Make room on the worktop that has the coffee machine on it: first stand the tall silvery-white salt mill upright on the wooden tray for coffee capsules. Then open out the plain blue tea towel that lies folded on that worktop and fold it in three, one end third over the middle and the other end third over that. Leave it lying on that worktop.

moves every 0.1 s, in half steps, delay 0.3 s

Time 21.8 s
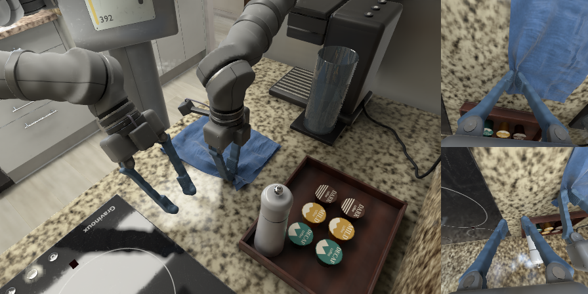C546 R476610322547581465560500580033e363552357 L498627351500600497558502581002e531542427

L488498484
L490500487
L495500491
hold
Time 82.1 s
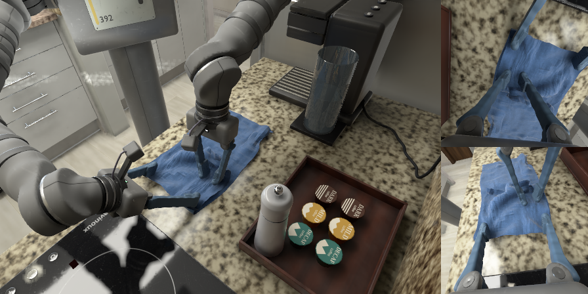C546 R468626345550564559576500435123e372576361 L490627351492599488416500554019e534538430

L547502538
L547500538
L544494538
L539486538
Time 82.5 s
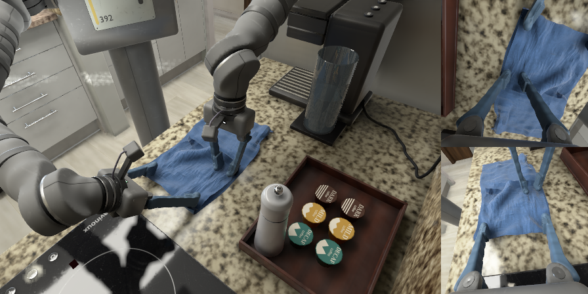C546 R468626345550564559576500435123e372576361 L497627356492599488416500554019e539538435

L527474532
L516468526
L508474517
hold
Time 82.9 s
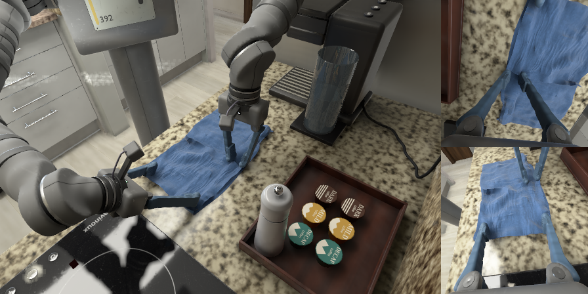C546 R468626345550564559576500435123e372576361 L505626363492599488416500554019e546536443

hold
hold
hold
L483490497501500499500
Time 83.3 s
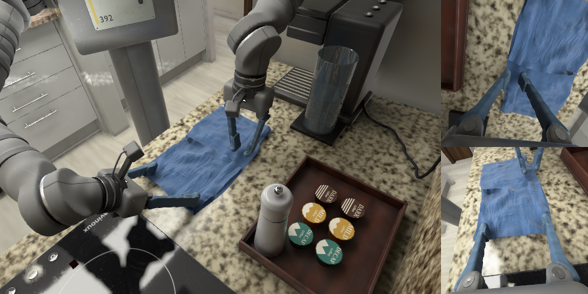C546 R468626345550564559576500435123e372576361 L507622366492599488416500554019e547535446

L459480495501498499500
L425476491504496499500e459466459
L398480489506496497500
L379490488507496496500
L372496487507496496500
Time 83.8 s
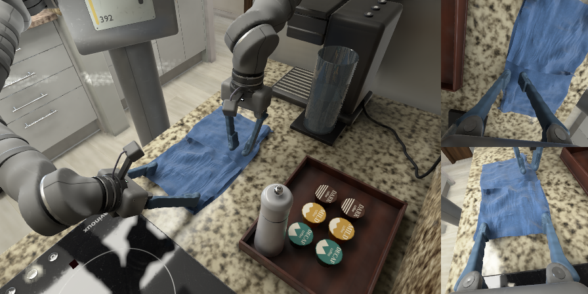C546 R468626345550564559576500435123e372576361 L505621366493599488416500554019e546533444

L377504490506494497500
L390512492504494499500
L418524495
L446538499501498499500
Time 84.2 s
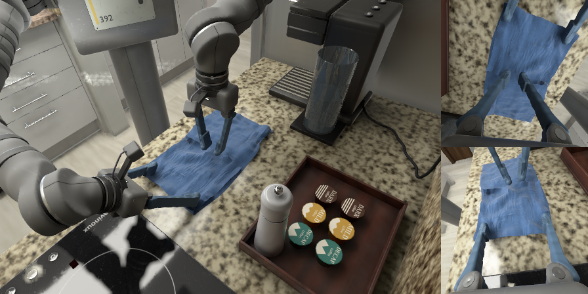C546 R468626345550564559576500435123e372576361 L487619364495600492415500552019e536528434

L473546501
L489544505
L501532518
L510518534
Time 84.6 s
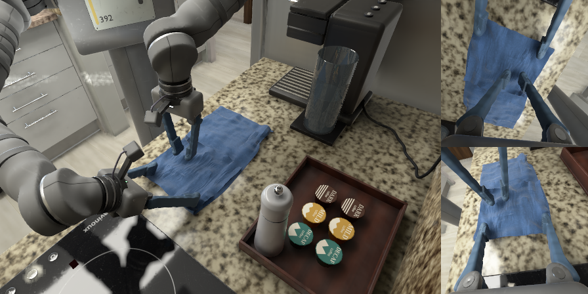C546 R468626345550564559576500435123e372576361 L471623363497600494413500550019e525529425

L516506548e529486525
L518502554e533480532
L523502559
L525502559
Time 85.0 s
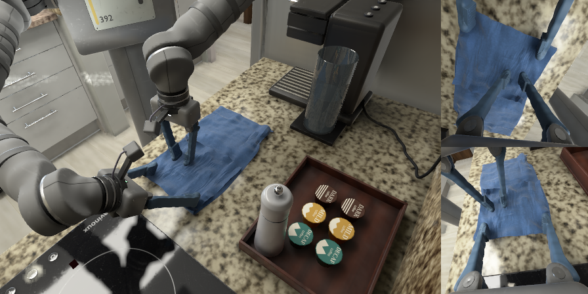C546 R468626345550564559576500435123e372576361 L470628365497600494413500550019e526531425

L530502557
L531502556
L534502553
L537498553503502500504
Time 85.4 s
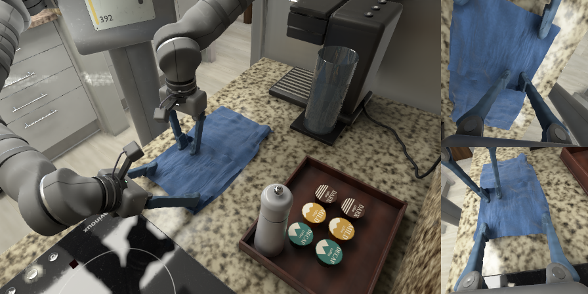C546 R468626345550564559576500435123e372576361 L474628376497600493413501550019e533527432

L543486545506506497500
R500506500 L551472534509512495540
R500498500 L572472517513518490540
R503490503 L592484507516524490540
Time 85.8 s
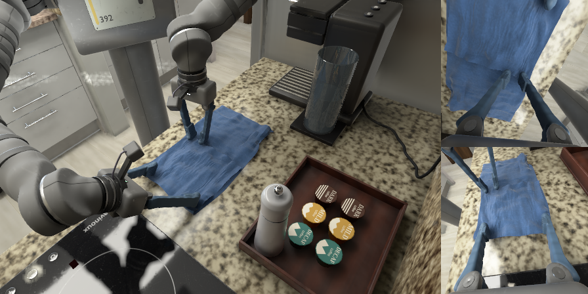C546 R468626345550564559576500435123e372576361 L480628385497600494414500550019e540526439

R508488509 L595500501516524490537
R515490516 L583512501514520492500
R515500516 L555522500
R510510510 L530530499504506496500
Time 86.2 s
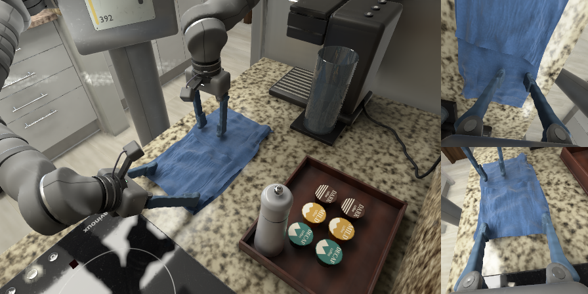C546 R468625346550564558576500435123e372576361 L492624388501600500419500559059e544525444

R499512499 L513524499
R489508488 L503514500
R482504481
R481500477
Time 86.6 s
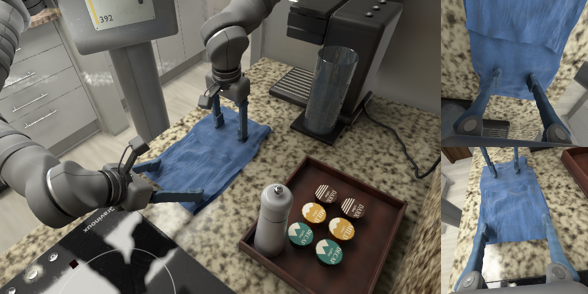C546 R470625348550564558576500435123e372576361 L501627388504600505424499565070e545528445

R485490481
R489478486
R495462491
R497456497
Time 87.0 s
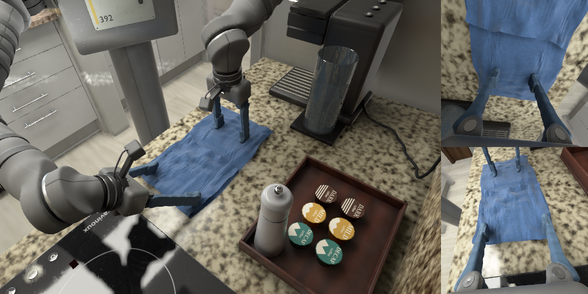C546 R468626346550564558576500435123e372576361 L501627387504600505424500565070e545528445

R499466499
R500480500
hold
hold
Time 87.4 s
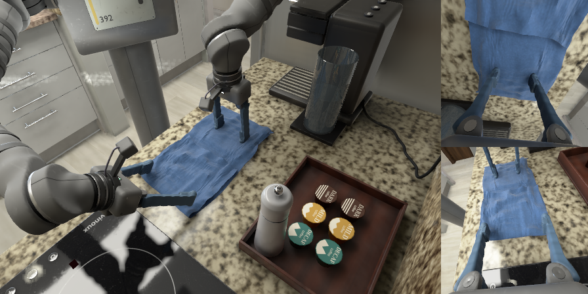C546 R466621344550564558576500435123e371573360 L501627388504600505424500565070e545528445

hold
R508494506500498500500 L500486503
R518486516499496501492 L500464508501502499497
R542478535499492501500 L498438516
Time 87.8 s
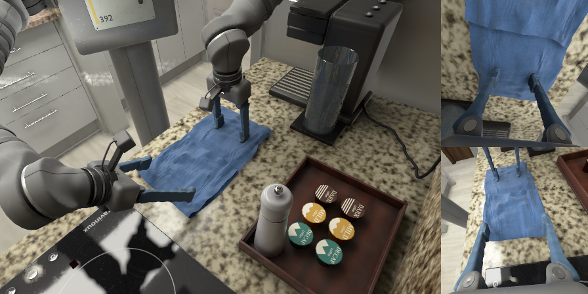C546 R466618344550564558576500435123e371572360 L501627388504600505424500565070e545528445

R564474555497490503478 L499426525500504500492
R586480573496488501500 L498442532500504500500
R597488584496488501470 L499468540500504500496e508472531
R602496590496486501500 L498488541500504500500
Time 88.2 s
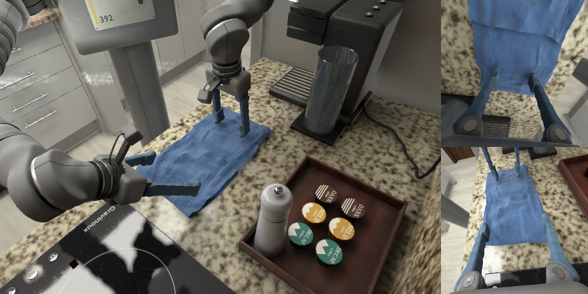C546 R472616348547565560578500438116e374571360 L501620390505600505425500566061e546524448

R605498590497488503485 L498496541500504500495
R607498592497488503500 L498498541500504500500
R607496592499488501486 L498498541501504499495
R605496590497488500500 L498498541503504500500
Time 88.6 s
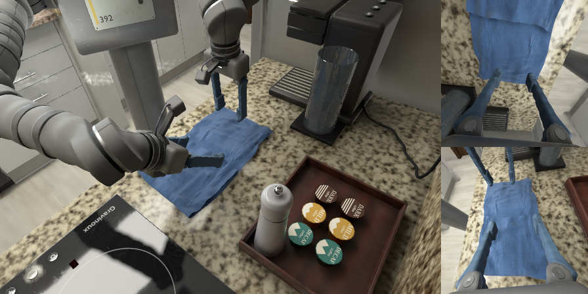C546 R486614361542567561582500443081e383570361 L501616395505600504426500567053e547520452

R605498590496488501487 L499500542501504501495
R602502587496488501500 L499504542501504501500
R596508583496490501500 L498510538500504500500
R571524560 L498524527
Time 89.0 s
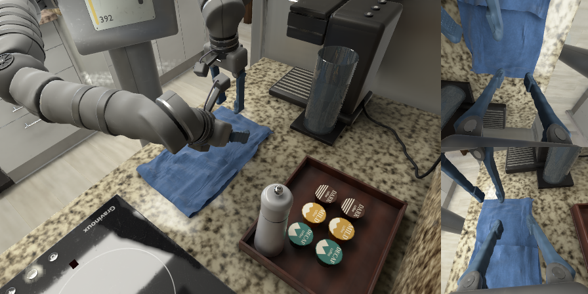C546 R505614377536568563587500450043e405568368 L500615403505600505428500569042e549519457

R542534535 L498534516500502500500
R517532512500500500500 L498532507
hold
hold
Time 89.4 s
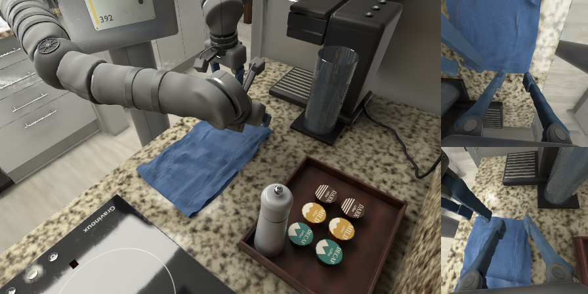C546 R518616388533570564589500454043e418567376 L500617408505600505429500570042e551520460

hold
hold
R501512504 L503512503
R503524509 L503524506
R503532511 L504532507
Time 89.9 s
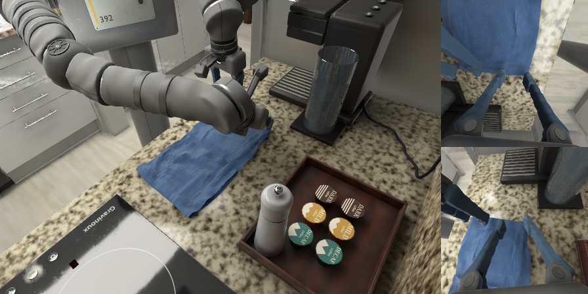C546 R519619389533569564589500454043e420569378 L500621408505600505429500571042e552522459

R503532509 L503532506
R501530504 L501528501
R501526501500500500488 L501526501500500500489
R499518501 L503518497
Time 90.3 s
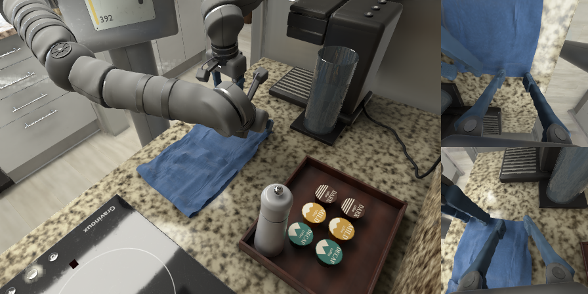C546 R519622390533569564589500454043e420570379 L501624409505600505429500571042e552524458

R496510504500500500490 L504510496500500500479
R493510507499500501490 L509510495
R491510508499500501490 L510508493500500500490
R490510510500500500490 L510508493
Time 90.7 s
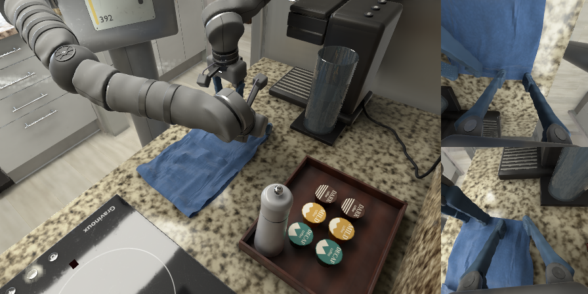C546 R519626391533569564589500454032e421572380 L501628409505600505429500571032e553527458

R491510511500500500490 L510506493500500500495
R493512510500500500490 L510508493501500499495
R493512510501500501490 L510508493500500497495
R494512508501500501490
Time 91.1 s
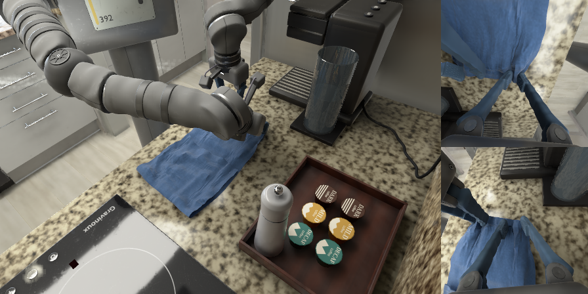C546 R518626392533569564589500454022e419573378 L502628408504600505429500571006e553527458

R496512504500500503490
R499510501499500501495 L504508499500500500500
R499506501499498501495 L504504499
R499490501500500500494 L503488500
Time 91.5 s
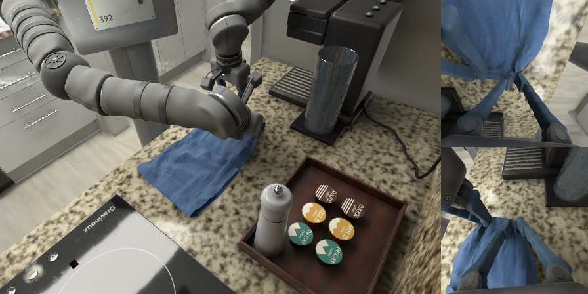C546 R517626393533569564589500454011e416574377 L503628407505600505429500571002e553528458

R499470501 L503470500
R500452500500500500495 L500452500
R500446500 L500448500
R501462501 L500460500
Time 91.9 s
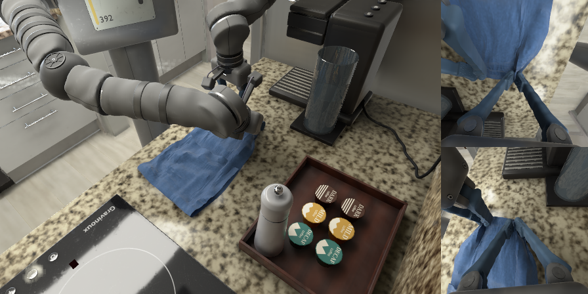C546 R517626393533570564589500454002e416574377 L503628407505600505429500571002e553528458

hold
hold
hold
hold
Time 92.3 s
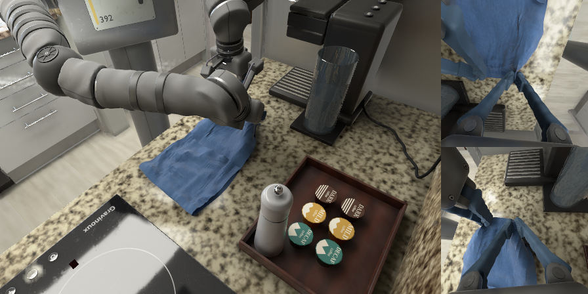C546 R517618393533570564589500454002e416570375 L503620407505600505429500571002e553523461

R500500500
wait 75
R492482491 L493482490497500497500
R482464478 L484464477496500496500
R464446457 L466448458493500493500
R449442441 L451442439490500490500
R434448422e451472466 L436448421489502488500
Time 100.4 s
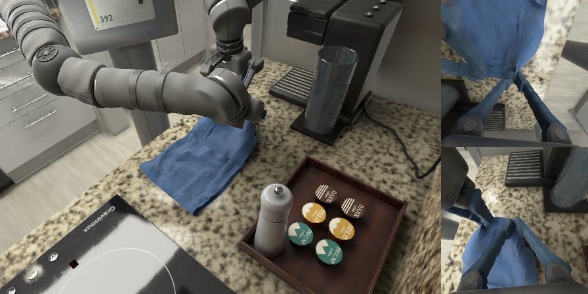C546 R517617393533570564589500455002e415570375 L503619407505600505429500571002e553522460

R423458410e447474468 L423458408488502487500
R416480403e447482470 L416482400488502487500
R415504399499500501500e451488475 L413504400486502488500
R416532403 L416532403486502488500
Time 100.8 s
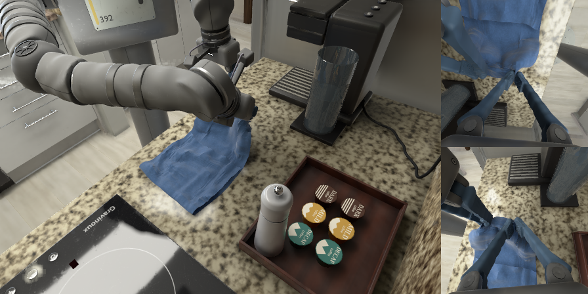C546 R508608383533570564589500454002e407564369 L495610396511599499430508571002e541513449

R423550410 L423550410488502490500
R435562426 L435560423488502490500
R448564439 L448560439486502491500
R464558457 L463556455487500493500
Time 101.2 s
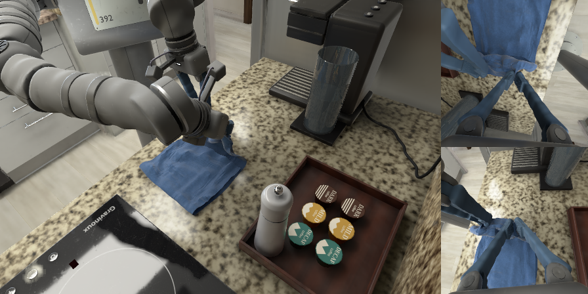C546 R496608369533570563589500454002e401563366 L483610382517598494431517571002e529512436

R474550470 L475548468
R485534481499498501500 L486532480494500497500
hold
R497506497499500501500
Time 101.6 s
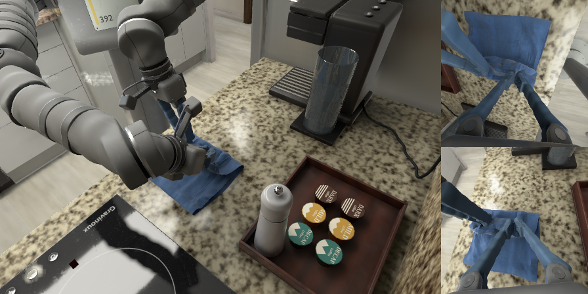C546 R486619357533570563589500454002e398567365 L472620370523596487433526569002e515519423

R500500500
hold
L500500500
hold
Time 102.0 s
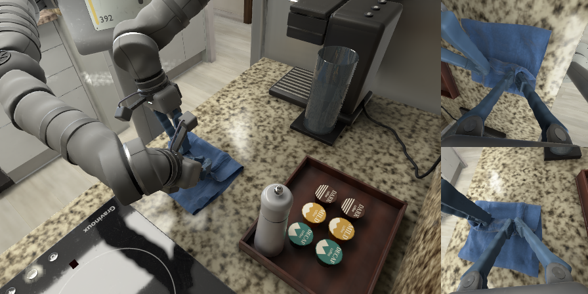C546 R485622355532571563589500455002e398567365 L471623368524596485433527569002e514521422

R500500500
hold
hold
hold
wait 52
